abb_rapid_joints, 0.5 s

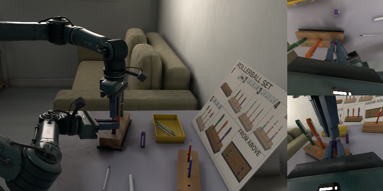R joints 54 14 -96 100 -28 -78 -85, 511 50 79, 96 19 -18, 20 -98 1, 13. L joints 87 17 -90 79 -92 89 -151, 511 50 121, 0 1 -100, -53 -85 0, 11. Torso joints 325. Base. Camera 373 -798 548, 24 89 -39, 97 -25 5
T_ROB_R: MoveAbsJ [54.2,14.2,-96.5,99.8,-27.9,-77.8,-85.0], vmax, fine, tool0;
T_ROB_R: g_MoveTo 12.7;
T_ROB_L: MoveAbsJ [87.3,17.4,-89.8,79.0,-92.4,89.2,-150.6], vmax, fine, tool0;
T_ROB_L: g_MoveTo 10.9;
Set_torso [324.7];
Set_base [0.0,0.0,0.0];

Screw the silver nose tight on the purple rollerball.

T_ROB_R: MoveAbsJ [54.3,14.2,-96.5,99.9,-27.6,-78.0,-85.5], vmax, fine, tool0;
T_ROB_R: g_MoveTo 0.4;
T_ROB_L: MoveAbsJ [87.4,17.1,-90.0,78.8,-92.5,89.5,-150.6], vmax, fine, tool0;
T_ROB_L: g_MoveTo 22.9;
Set_base [0.0,0.1,0.0];
